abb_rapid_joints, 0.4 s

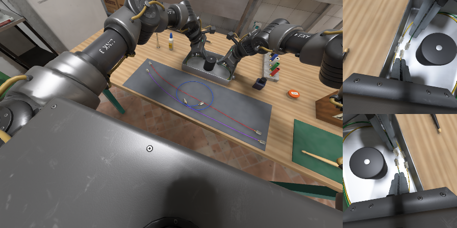R joints 98 3 -130 53 -24 24 -98, 752 -19 22, 32 46 -83, 94 -23 24, 2. L joints 95 5 -130 40 -24 40 -115, 770 74 21, 23 -51 -83, -97 -5 -24, 3. Torso joints 613. Base. Camera 109 24 486, 42 17 -89, 38 -92 0
T_ROB_R: MoveAbsJ [98.1,2.9,-129.6,52.9,-23.6,24.1,-98.0], vmax, fine, tool0;
T_ROB_R: g_MoveTo 1.8;
T_ROB_L: MoveAbsJ [94.5,4.9,-130.1,39.7,-23.6,40.4,-114.6], vmax, fine, tool0;
T_ROB_L: g_MoveTo 2.8;
Set_torso [613.4];
Set_base [0.0,0.0,0.0];

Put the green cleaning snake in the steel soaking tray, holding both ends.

T_ROB_R: MoveAbsJ [98.0,2.9,-130.0,52.3,-23.7,24.7,-98.4], vmax, fine, tool0;
T_ROB_R: g_MoveTo 0.0;
T_ROB_L: MoveAbsJ [94.9,5.2,-130.3,40.4,-23.9,40.0,-114.7], vmax, fine, tool0;
T_ROB_L: g_MoveTo 0.0;
